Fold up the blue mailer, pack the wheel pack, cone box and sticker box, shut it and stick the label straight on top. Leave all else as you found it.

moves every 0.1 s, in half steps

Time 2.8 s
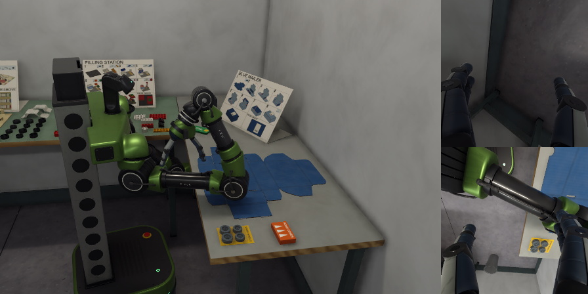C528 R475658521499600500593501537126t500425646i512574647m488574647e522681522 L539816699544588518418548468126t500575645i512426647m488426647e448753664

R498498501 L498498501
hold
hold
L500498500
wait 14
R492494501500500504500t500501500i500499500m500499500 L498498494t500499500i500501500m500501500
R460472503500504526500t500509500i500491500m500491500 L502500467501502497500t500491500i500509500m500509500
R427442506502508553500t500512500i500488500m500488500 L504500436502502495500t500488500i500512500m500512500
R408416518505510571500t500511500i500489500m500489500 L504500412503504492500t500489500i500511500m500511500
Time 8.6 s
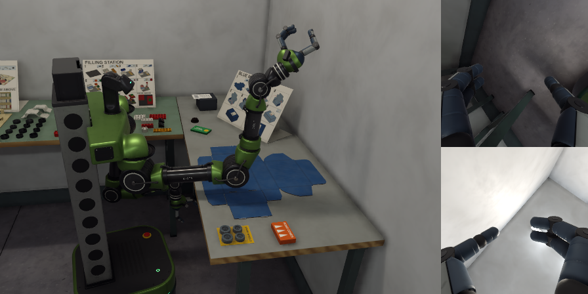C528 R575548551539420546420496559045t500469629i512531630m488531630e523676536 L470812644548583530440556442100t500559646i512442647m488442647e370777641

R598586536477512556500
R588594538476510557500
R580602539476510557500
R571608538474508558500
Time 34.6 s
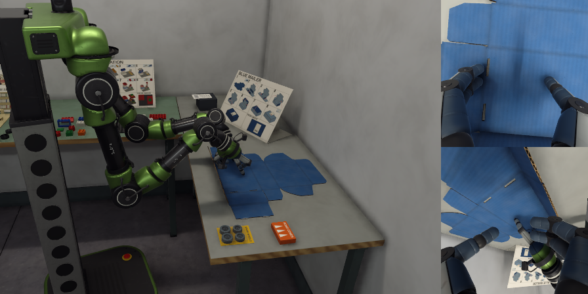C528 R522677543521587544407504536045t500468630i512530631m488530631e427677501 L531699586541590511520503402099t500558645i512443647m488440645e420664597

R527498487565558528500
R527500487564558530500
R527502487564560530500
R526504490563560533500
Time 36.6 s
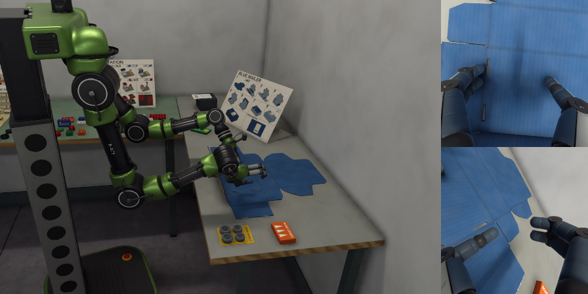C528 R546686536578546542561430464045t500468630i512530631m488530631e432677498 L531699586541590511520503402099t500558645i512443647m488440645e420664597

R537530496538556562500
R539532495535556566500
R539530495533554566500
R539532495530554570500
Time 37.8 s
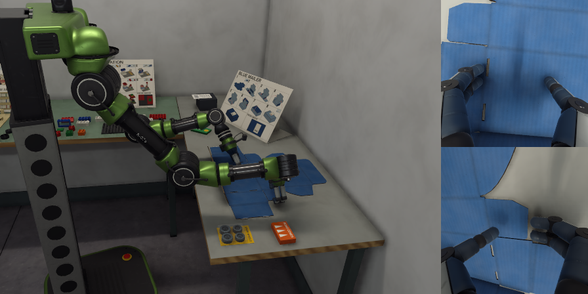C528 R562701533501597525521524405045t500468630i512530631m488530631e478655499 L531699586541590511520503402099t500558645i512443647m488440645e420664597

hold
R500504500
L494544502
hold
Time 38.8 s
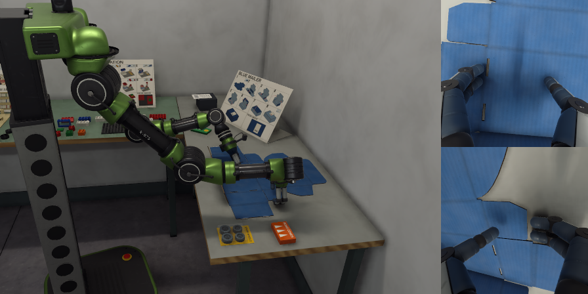C528 R563702533495597526518526405045t500468630i512530631m488530631e483650499 L531699586541590511520503402099t500558645i512443647m488440645e420664597

hold
hold
R503504501
R503508501
R502510499
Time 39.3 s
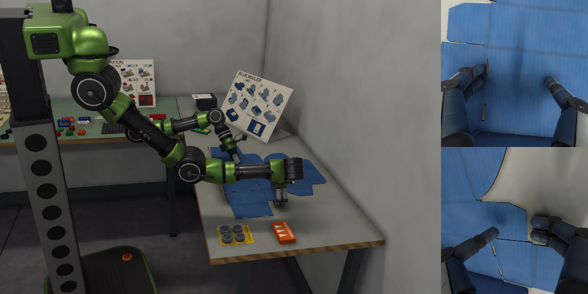C528 R563703533495597526518526405045t500468630i512530631m488530631e483650499 L531699586541590511520503402099t500558645i512443647m488440645e420664597

R502512499
R502512499
R501502502
Ri500501501
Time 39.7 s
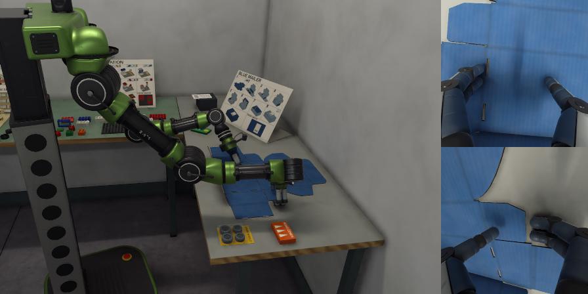C528 R563703532496597525518526405044t500468630i512530630m488530630e483650499 L531699586541590511520503402099t500558645i512443647m488440645e420664597

Rm500502501
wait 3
Rm500501501
R501502504
R499502509
R499504513
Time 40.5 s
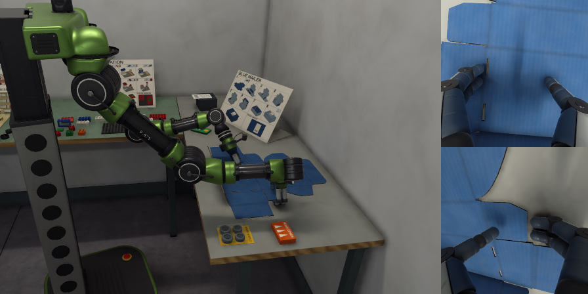C528 R563703533495597525518526405045t500468630i512531631m488531631e483650499 L531699586541590511520503402099t500558645i512443647m488440645e420664597

R500504515
R500504515
R498504516
R498504516
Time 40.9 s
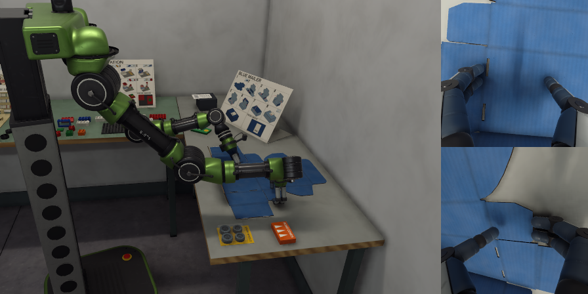C528 R562703535496597525518526405047t500468630i512532631m488533631e482650500 L531699586541590511520503402099t500558645i512443647m488440645e420664597

R497504519m500499500
R503502501500500500500i500497500
Ri500496499m500496500
Ri500494499m500495499
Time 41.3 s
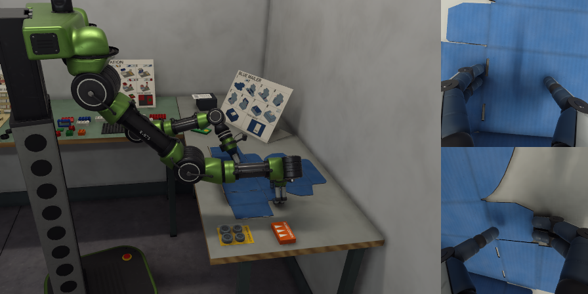C528 R562703535496597525517525405047t500468630i512532631m488533631e482651500 L531699586541590511520503402099t500557645i512443647m488439645e420664597

Rm500496499
Ri500496499m500496499
Ri500496499
R500502506i500496499m500496499
R500502511501498502500
R499500513i500496499m500495499
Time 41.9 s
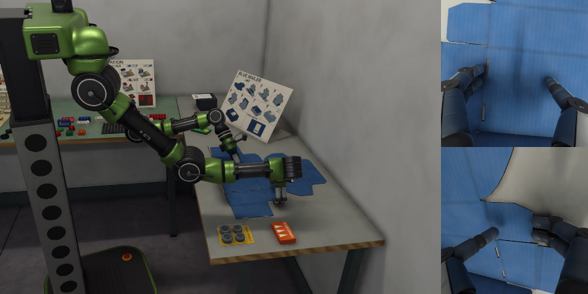C528 R562703535496597525518525405046t500468630i512532631m488532631e482651500 L531699586541590511520503402099t500557645i512443647m488439645e420664597

Ri500495499
R500498511
R500494511
R500490511i500493498m500493498
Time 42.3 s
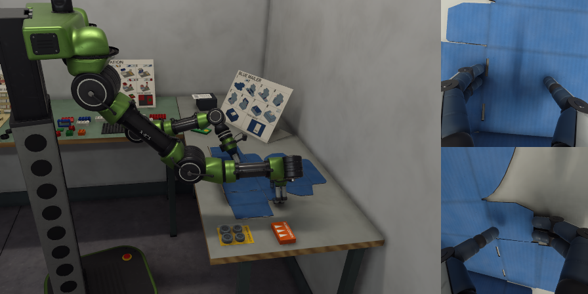C528 R562702535495597525518526405047t500468630i512533631m488533631e483650500 L531699586541590511520503402099t500557645i512443647m488439645e420664597

R500488511
R499484513i500492498m500492498
R498478516
R499474518m500491498
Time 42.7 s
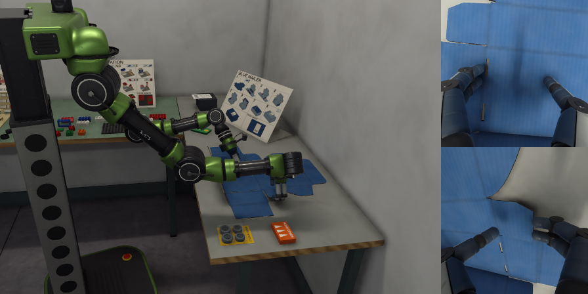C528 R562699535495597525518525405047t500468630i512533631m488533631e483650500 L531699586541590511520503402099t500557645i512443647m488439645e420664597

R497474520i500491498
R496476523
R497478525i500491498m500491498
R496480527m500491498
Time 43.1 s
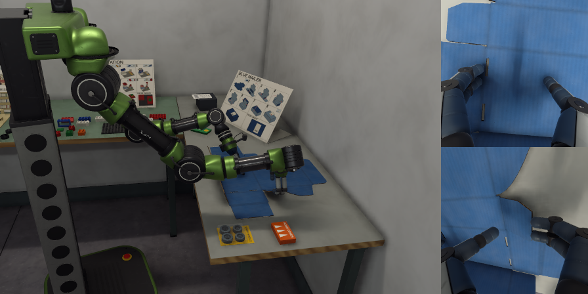C528 R562693537495597525518525405045t500468630i512530630m488531630e482650501 L531699586541590511520503402099t500557645i512443647m488439645e420664597

R495482530
R496484532
R495488530
R500500504i500497501m500496501
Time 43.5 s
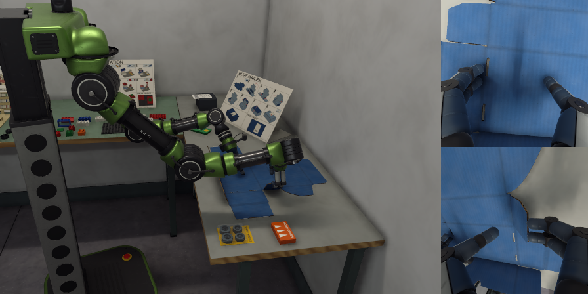C528 R561689541496597525518525405040t500468630i512525628m488526628e482650503 L531699586541590511520503402099t500557645i512443647m488439645e420664597

R504512468i500500502m500499502
R508536451m500501503
R508554456i500504502m500503502
R507566474i500505501m500505501
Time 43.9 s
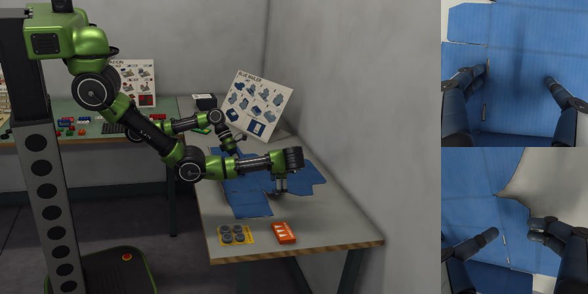C528 R562694535495597525518526405040t500468630i512526630m488526630e483650500 L531699586541590511520503402099t500558645i512443647m488440645e420664597

R504566488
R503548497i500503500
R502526499m500502500
hold
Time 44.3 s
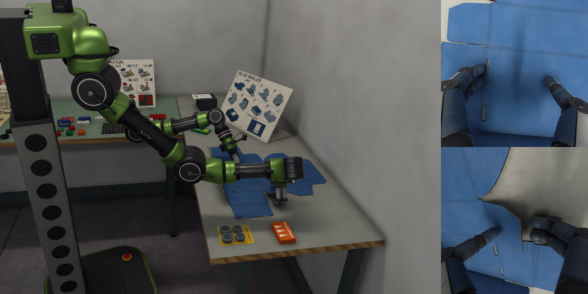C528 R562703533495597525518526405044t500468630i512530631m488530631e483650499 L531699586541590511520503402099t500558645i512443647m488440645e420664597

hold
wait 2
R499502518
R496502534
R494496550
